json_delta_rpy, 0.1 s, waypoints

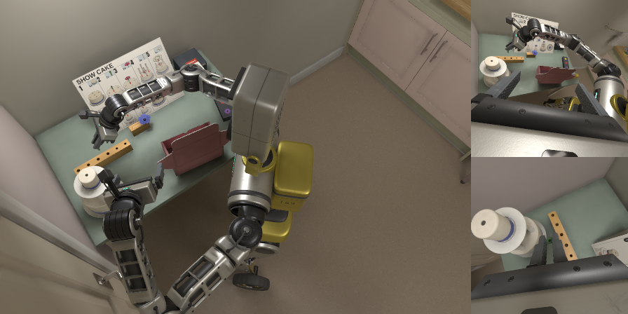R 633 -72 202, 51 33 -80, 55 -84 0, 12. L 346 139 496, 17 -80 -57, -92 -33 19, 110. Base. Camera 51 487 1360, 5 -45 -89, -99 -15 2

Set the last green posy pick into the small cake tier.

{"right": {"position": {"x": 1.7, "y": 17.9, "z": 22.1}, "rotation": {"roll": 0.0, "pitch": 0.2, "yaw": -0.6}, "grip": 0.09}, "left": {"position": {"x": 0.5, "y": -0.3, "z": 0.0}}}
